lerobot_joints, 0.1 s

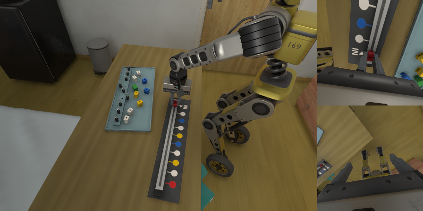R joints 123 18 -87 99 -57 98 -97, 341 -16 300, 0 0 -100, 0 -100 0, 110. L joints 18 117 -51 123 -82 51 -52, 249 461 35, 0 0 -100, 91 41 0, 17. Torso joints 368. Base. Camera -30 984 641, 39 -56 -73, -81 -59 1
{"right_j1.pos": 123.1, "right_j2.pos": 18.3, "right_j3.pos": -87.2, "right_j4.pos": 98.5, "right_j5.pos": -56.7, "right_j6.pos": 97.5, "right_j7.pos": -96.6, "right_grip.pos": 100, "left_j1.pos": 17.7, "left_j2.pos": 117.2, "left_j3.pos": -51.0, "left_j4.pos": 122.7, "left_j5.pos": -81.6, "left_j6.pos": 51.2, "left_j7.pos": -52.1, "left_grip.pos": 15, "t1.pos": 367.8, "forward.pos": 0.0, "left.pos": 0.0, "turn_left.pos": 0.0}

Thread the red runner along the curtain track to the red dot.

{"right_j1.pos": 123.1, "right_j2.pos": 18.2, "right_j3.pos": -87.2, "right_j4.pos": 98.5, "right_j5.pos": -56.7, "right_j6.pos": 97.5, "right_j7.pos": -96.6, "right_grip.pos": 100, "left_j1.pos": 19.5, "left_j2.pos": 119.2, "left_j3.pos": -55.5, "left_j4.pos": 120.0, "left_j5.pos": -78.4, "left_j6.pos": 49.2, "left_j7.pos": -58.9, "left_grip.pos": 0, "t1.pos": 367.8, "forward.pos": 0.0, "left.pos": 0.0, "turn_left.pos": 0.0}
